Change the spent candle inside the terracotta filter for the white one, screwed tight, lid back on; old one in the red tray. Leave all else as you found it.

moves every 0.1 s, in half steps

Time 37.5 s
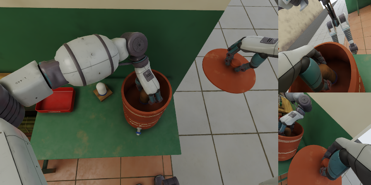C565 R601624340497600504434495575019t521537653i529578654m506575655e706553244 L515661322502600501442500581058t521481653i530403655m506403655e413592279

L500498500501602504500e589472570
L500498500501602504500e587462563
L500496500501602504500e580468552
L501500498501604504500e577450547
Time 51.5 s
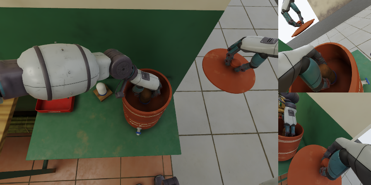C565 R601624340496600504434495575019t522537653i530577654m506575655e706553244 L515661323500600499402500483043t520475653i531411655m505413654e402561266

L497500497502464501500
L497500497502468501500
L495500496502468501500e528430505
L495500496501468503500t506468492m501510497e515460500
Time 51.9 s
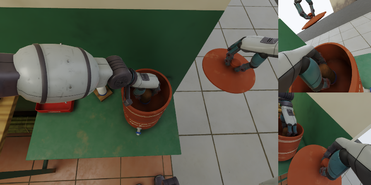C565 R601624340497600504434495575019t522537653i530577654m506575655e706552244 L515661323501600500410501457043t520475653i531411655m505413654e406547267

Re501498496 L497500495501464503500e481524488
L497500495501458503500e456576480
L495500494502456501500
L497500497502454501500
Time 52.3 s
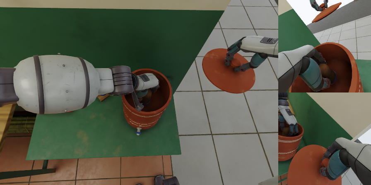C565 R601624340496600504434495575019t522537653i530577654m506575655e706553244 L515660323501600499427500432043t521474653i531410655m506412654e400557264

L499500496501444503500
L499500496501428503500e502560513
L499500497501416503500
L499498497501410503500e546540554
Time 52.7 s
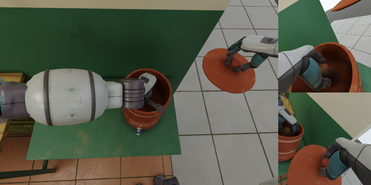C565 R601624340497600504434495575019t522537653i530577654m506575655e706552244 L515660323501600499471500404043t522475653i531410655m506413654e400571266

L499496496501404503500
L501494498501402504500e578530577
Ri499490497m500496498 L501492498499406504500t503469492i498523494e587512576
L501492496499420504500e581504563
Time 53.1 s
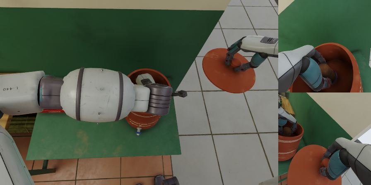C565 R601624340497600504434495575019t522537653i530577654m506575655e706552244 L515660323502600500542499409043t523475653i531410655m506413654e414577280

L501494496501440504500e563508547
L501496498501468504500
hold
hold
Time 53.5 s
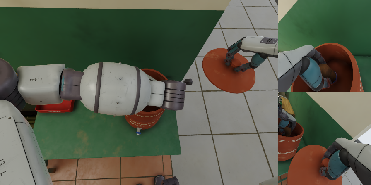C565 R601624340497600504434495575019t522537653i529577654m506575654e706552244 L515659322501600500566500425043t523475653i530410655m505413654e422579286

hold
L501480498t502469492
L500460500
L498436499500502500500e499434496
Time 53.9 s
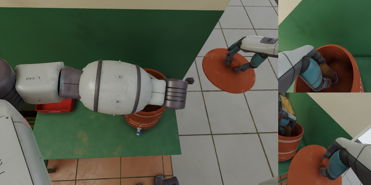C565 R601624340496600504434495575019t522537653i529577654m506575654e706552244 L515655322501600500565500424043t522475653i530410655m505413654e422577286

L499416497500504500500e500402492
L501398498499506502500e496408486
L499392497499508502500e488428479
L492392500500508500500e480434471
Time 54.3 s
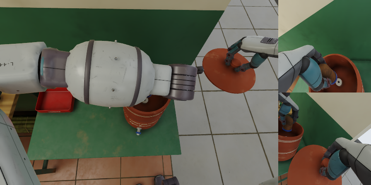C565 R601624340496600504434495575019t522537653i529577654m506575654e706553244 L515635322500600501562501422043t522475653i530410655m505413654e421558283

L480398502499508497500e466458462
L452426506497510489500e424498436
L419462510495514477500e388526402
L396486511494514473500e375544379
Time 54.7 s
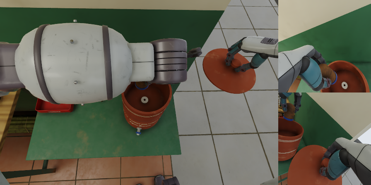C565 R602625340496600504434495575019t522537653i529577654m506575654e706553244 L506620324508600498555494417043t522475653i530410655m505413654e406556269

L389492513494514471500t501469492e383546367
L387504513494514471500e398548363
L386506515494514471500
L386510516494512471500
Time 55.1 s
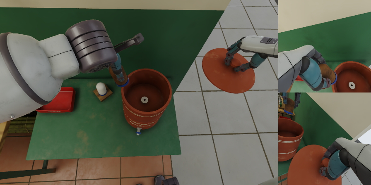C565 R601624340496600504434495575019t522537653i529577654m506575654e706552244 L482619326528596491543479412043t521475653i530411655m505413654e384566241

L386516515493512470500
L387524513498508472500e461540398
L389530513505502477500e469532404
L395540509510494482500e476532411
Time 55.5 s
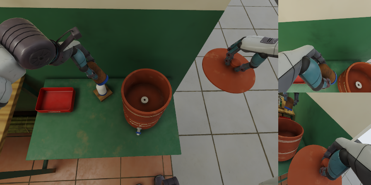C565 R601624340496600504434495575019t522537653i529577654m506575654e706552244 L459624330546588487532470410043t521475653i530411655m505413654e375575218

L401546507513486485500e482532419
L404556505513484485500e486532424
L406558506515484486500e491528430
L405556508516484488500e493522435
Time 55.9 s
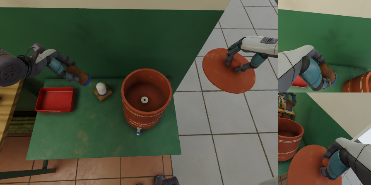C565 R601624340496600504434495575019t522537653i529577654m506575654e706552244 L438634332556583501538475411043t520475653i530411655m505413654e371581201

L406560504514484488500e495520442
L408562505514484488500e498520453
L408560507514484488500e499518462
L408558507515484486500e500518466
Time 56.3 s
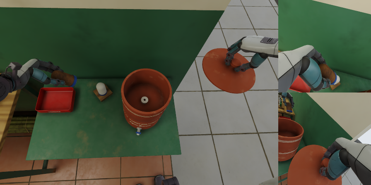C565 R601624340496600504434495575019t522537653i529577654m506575654e706552244 L418647335563576516546481413043t520475653i530411655m505413654e371585191

L408560507515484486500e501520477
L410562507514484488500e501518484
L410562507514484488500
L421562504514484488500
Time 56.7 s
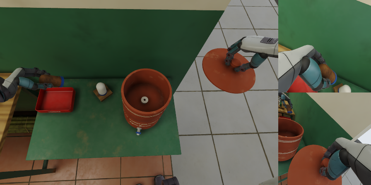C565 R601624340496600504434495575019t522537653i529577654m506575654e706552244 L398660337567567531553485417043t520475653i530411655m505413654e371590188

L438566504514486488500
L453564502514488490500t504469492
L468556501513490492500
L484548499513492493500
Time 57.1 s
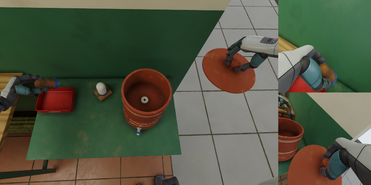C565 R601624340496600504434495575019t522537653i529577654m506575654e706552244 L387673339569558543559489420043t520475653i530411655m505413654e372599187

L490544499512492495500
L492542500512494495500
L490542497512494495500
Rt500515495 L495544496512494495500
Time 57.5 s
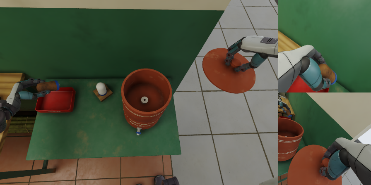C565 R601624340496600504434495575019t522537653i529577654m506575654e706552244 L384683339569551551563493422043t520475653i530411655m505413654e375612185

L499548497512494495500
L501552498513494493500
L501552498513494493500
L501552498513492493500
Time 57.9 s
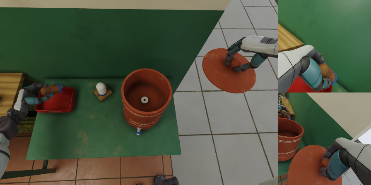C565 R601624340496600504434495575019t521537652i529577654m506575654e706552244 L384693339569544558565497424043t520475653i530411655m505413654e382631182

L501550496512492495500
L501534496508496496500
L501512498
hold
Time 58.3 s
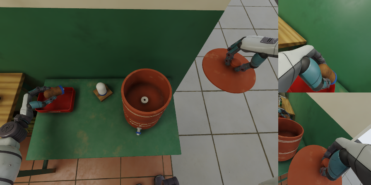C565 R601624340496600504434495575019t521537652i529577654m506575654e706552244 L384701339568539563568500427043t520475653i530411655m505413654e389643181

hold
L497522501e524536503
L493548502t505469492i499523493e544564512
L496564501e552570516
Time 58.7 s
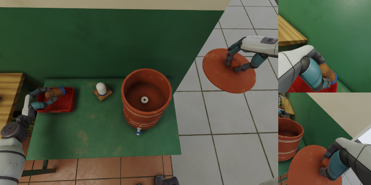C565 R601624340497600504434495575019t521537652i529577654m506575654e706552244 L383706339568539562568499426043t520475653i530411655m505413654e394650182

L497554503502498501500e547562517
L503544499e536544511
L501526498
L498508499
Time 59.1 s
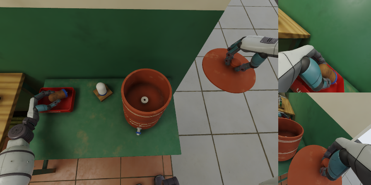C565 R601624340497600504434495575019t521537652i529577654m506575654e706552244 L383715339567539563568500427043t521475653i529411655m505413654e402659185

hold
hold
hold
L500502500t501484497i500512498m501505499
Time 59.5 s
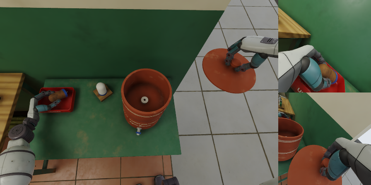C565 R601624340497600504434495575019t521537652i529577654m506575654e706552244 L383716339567538563568500427043t522475653i529411655m505413654e402660185

L501502498500498500500t499500500i500501500m500501500
Lt500501500i500499500m500499500
Rt502515496
Lt501500500i500499500m500499500
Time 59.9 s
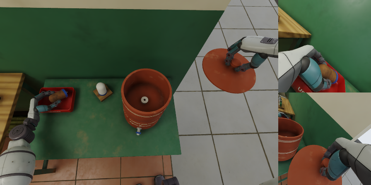C565 R601624340497600504434495575019t521537652i529577654m506575654e706552244 L383716339567538564569500428047t521478653i530409655m505412655e402660185

Li500499500m500499500
Lt500504500i500495500m500495500
L500498500t500507500i500492500m500489500
Lt500510500i500490500m501485499
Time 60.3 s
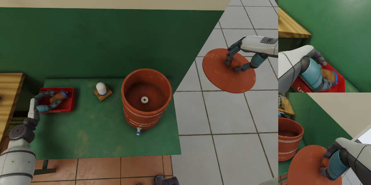C565 R601624340497600504434495575019t521537653i529577654m506575654e706552244 L383716339567538564569500428055t522481653i530405655m505406655e402660185

L498496499t500509500i500489500
L497474497t500508500i500491500m500491500
L494448494499502502500m500496500
L496424492496506505500t500502500
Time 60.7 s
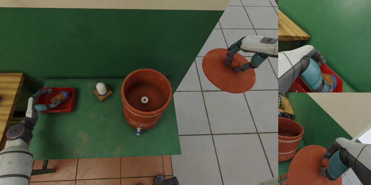C565 R601624340496600504434495575019t521537653i529577654m506575654e706552244 L382711339567539563569500427077t522491653i530393655m506393654e399656183

L504414495494508511500
L518434504493512517500e436408497
L529460509489514522500e443412514
L530474512486516525500
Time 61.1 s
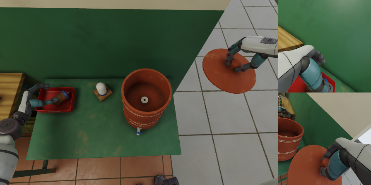C565 R601624340497600504434495575019t521537653i529577654m506575654e706552244 L386697339566551556563504422078t521491653i530393655m506393654e386638182

L531474510488516526500
L531474508488516526500
L533474508486516525500e471430531
L532474510486516525500e478442531
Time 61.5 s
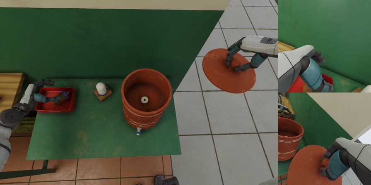C565 R601624340497600504434495575019t521537653i529577654m506575654e706552244 L393692341560568543552507415078t521491653i530393655m506393654e378621188

L534478511486518525500e483450533
L542472513484520531500
L549464518482522536500
L557466518479524541500
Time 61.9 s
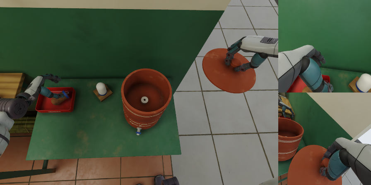C565 R601624340497600504434495575019t521537653i529577654m506575654e706552244 L402688343548584526538507408078t521491653i530393655m506393654e375611195

L565462520477528545500
L571462522481534546500
L575472522486542538500
L578484518494552525500
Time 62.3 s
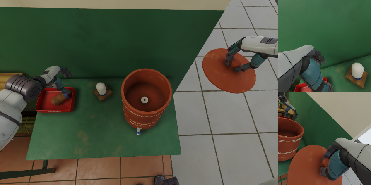C565 R601624340497600504434495575019t521537653i529577654m506575654e706552244 L416681346522598505512502401078t521491653i530393655m506393654e377611208

L583494518500560515500e512500556
L583500518503562509500
L583500518504562508500
L583502516502564507500
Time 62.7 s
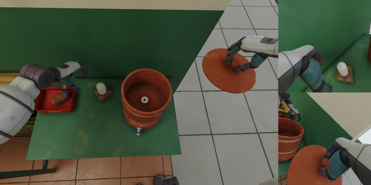C565 R601624340497600504434495575019t521537653i529577654m506575654e706552244 L433681350512599498467502406078t521491653i530393655m506393654e380612220

L585502516502564507500
L577508516504560508500
L561524513506552508500e530518558
L542536507506540508500
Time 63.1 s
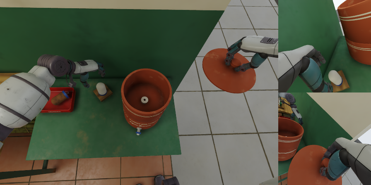C565 R601624340497600504434495575019t521537653i529577654m506575654e706552244 L449683353504600498429501430078t521491653i530393655m506393654e386616234

L521540500505526506500
L507534498503514503500
hold
L500502500
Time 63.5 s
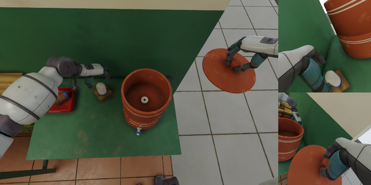C565 R601624340497600504434495575019t521537653i529577654m506575654e706552244 L452690354500600500420500440078t521491653i530393655m506393654e389619237

hold
hold
L499524502t500497500i500503500m500503500
L500548506t500495500i500504500m500505500
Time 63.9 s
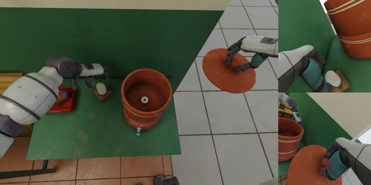C565 R601624340496600504434495575019t521537653i529577654m506575654e706552244 L452692354500600500420500440078t521491653i530393655m506393654e390620237

L501562504i500504500
L499558504t500496500i500505500m500505500e513522506
L500554500t500496500i500505500m500504500e511518506
L500542500t500498500i500502500m500501500
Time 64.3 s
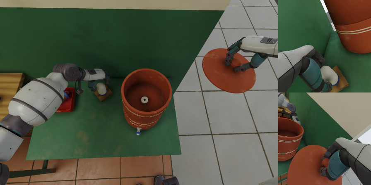C565 R601624340497600504434495575019t521537653i529577654m506575654e706552244 L452705355501600500420500440066t522486653i530399655m506399654e393626239

L501524498t500488499i500507499m500504499
L499508497t500499500i500501500m500501500
Lt500494500i500505500m500503500
Lt500504500i500497500m500499500
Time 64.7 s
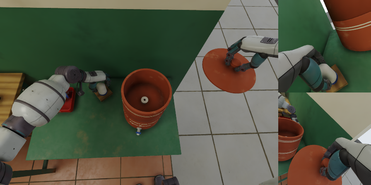C565 R601624340497600504434495575019t521537653i529577654m506575654e706552244 L452708355500600500420500440057t522480653i530404655m506402654e393627239

Lt499500500i500502500m500501500
Lt500501500i500504500m500504500
Li500505500
Li500505500m500504500
Li500505500m500504500
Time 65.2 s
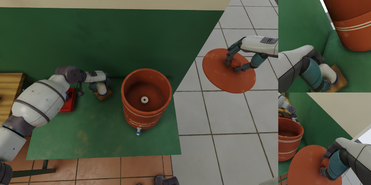C565 R601624340497600504434495575019t521537653i529577654m506575654e706552244 L452708355500600500420500440054t521481653i530407655m506406654e393627239

L500500500i500505500m500504500
Li500505500m500504500
Li500499500m500504500
Lm500504501
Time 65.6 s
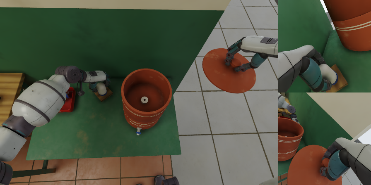C565 R601624340497600504434495575019t521537653i529577654m506575654e706552244 L452708355500600500420500440050t521481653i530411655m506411654e394627239

Li500498500m500504501
Lm500505500
Lm500506500
Lm500506500
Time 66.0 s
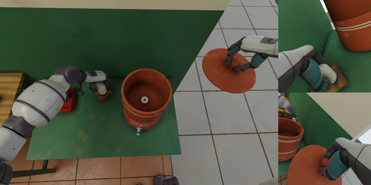C565 R601624340497600504434495575019t521537653i529577654m506575654e706552244 L452708355500600500420500440048t522481653i530410655m506416655e394627239

Lt500493499i500503499m500502499
Lt501480497i500511498m500504498
Lt502468494i500518496m500507497
L500496500t502467493i500519496m500510496
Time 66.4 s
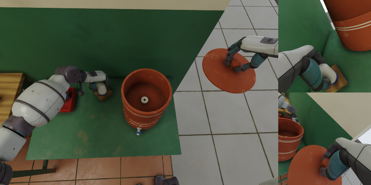C565 R601624340497600504434495575019t521537653i529577654m506575654e706552244 L452708355500600500420500440043t522477653i530412654m506416655e393627239

L500480500t502467492i500521495m500512496
L500458500m501513495
L498438499
L501426498t503468492m501512496
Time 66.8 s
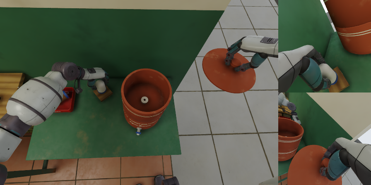C565 R601624340496600504434495575019t521537653i529577654m506575654e706552244 L452699355500600500420500440042t521477653i530412654m506417654e392624238

L504408499e483458501
L510394501e482452505
L514388502e486452506
L516392501e489458509
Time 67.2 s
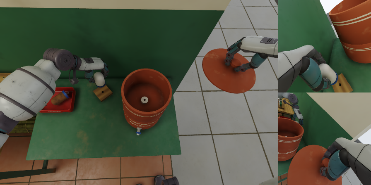C565 R601624340496600504434495575019t521537653i529577654m506575654e706552244 L454676355500600500420500440042t521477653i531412654m506417655e388615239

L515388505500498500500e491456510
L516392501e493458510
L516388503500498500500e496456513
L516392501e497458516
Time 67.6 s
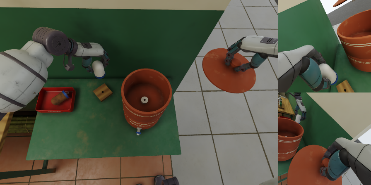C565 R601624340497600504434495575019t521537653i529577654m506575654e706552244 L458652356500600501421500438042t521477653i531412654m506417655e386606241

L518390504e498456518
L518392502498498499500e500456519
L525392495e503456518
L533400489500494500500e500456513
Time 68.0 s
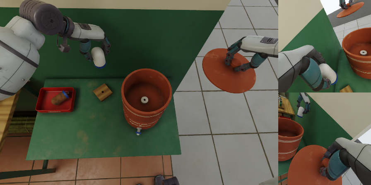C565 R601624340497600504434495575019t521537653i529577654m506575654e706552244 L463629355500600500422500437042t521477653i531412654m506417655e386596245

L547420477500472500500
L561446467500448500500
L568466458502440501500e494482494
L570486451501438498500e503498505
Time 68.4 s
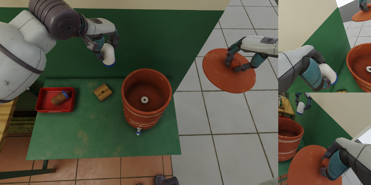C565 R601624340497600504434495575019t521537653i529577654m506575654e706552244 L476619348499600500450500413042t521477653i531412654m506417655e385589245

L573498449501438498500
L574498450500436500500
L579498447500434500500t504468492
L586498445500430500500
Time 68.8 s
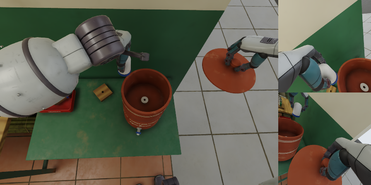C565 R601624340497600504434495575019t521537653i529577654m506575654e706552244 L493619337501600501498501400042t522477653i531412655m506417655e390588253

L590500440498426499500e580484607
L592502441497422501500e604486623
L587510444497426501500e620492619
L566540458497440503500e596480589
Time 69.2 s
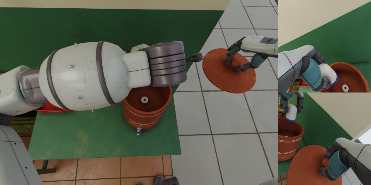C565 R601624340497600504434495575019t521537653i529577654m506575654e706552244 L512622325502600501551500414042t522477653i531412655m506417655e410587276

L538566474497458503500e563462553
L512568487497474501500e533462527
L500554494497484501500e517472514
L499528497e506484506
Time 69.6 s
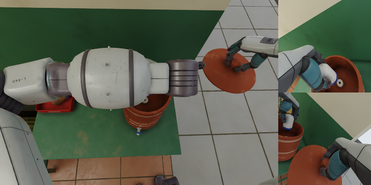C565 R601624340497600504434495575019t521537653i529577654m506575654e706552244 L514635322500600500566500425042t522477653i531412655m506417655e419580284

L500506500e502492501
L501500498
hold
hold
